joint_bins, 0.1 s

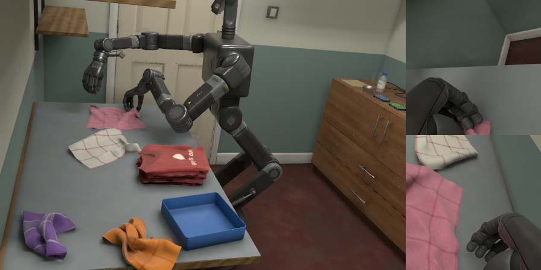R joints 85 28 -83 68 101 -57 -32, 598 -80 96, 1 0 -100, 41 91 0, 34, tips 15 22 124, 21 72 125, 4 72 125, -12 72 122, -28 74 109. L joints 50 18 -65 109 34 -77 30, 414 -55 16, 0 0 -100, -71 71 1, 17, tips 14 -28 126, 21 -60 126, 4 -60 126, -13 -60 121, -28 -59 110. Torso joints 274. Base. Camera 636 1921 784, -26 -88 -40, -96 23 13

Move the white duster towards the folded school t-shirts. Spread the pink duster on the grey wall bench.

128 128 128 128 128 128 128 91 128 128 128 128 128 128 128 128 128 128 128 128 128 128 128 128 128 128 128 128 128 128 4 128 126 128 128 129 128 128 130 128 128 129 128 128 129 128 128 128 128 128
